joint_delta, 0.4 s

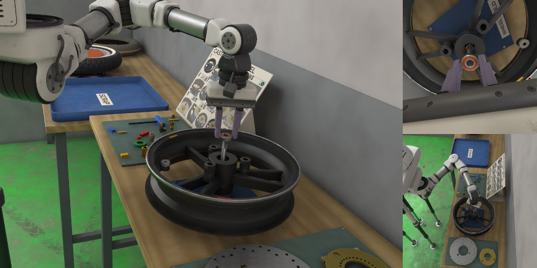R joints -54 107 87 118 74 85 44, 660 -48 178, -1 0 -100, -95 31 1, 31. Torso joints 648. Base. Camera 249 -801 541, 38 83 -40, 92 -38 8

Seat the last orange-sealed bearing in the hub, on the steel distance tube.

R506478541510540473491469 B500500500
